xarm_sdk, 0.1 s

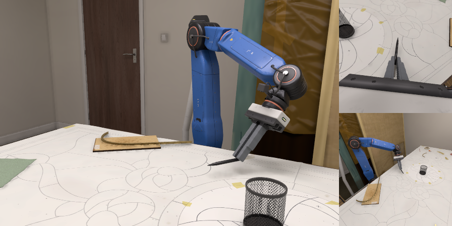R 493 -418 53, -38 -51 -77, -80 60 0, 9. Camera 725 -1265 379, -47 85 -22, 87 49 0
arm.set_servo_cartesian([492.5, -417.8, 52.6, 179.9, -39.4, -126.9])
arm.set_gripper_position(57)

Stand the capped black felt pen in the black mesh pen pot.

arm.set_servo_cartesian([503.1, -437.9, 93.2, 182.5, -34.8, -131.5])
arm.set_gripper_position(1)
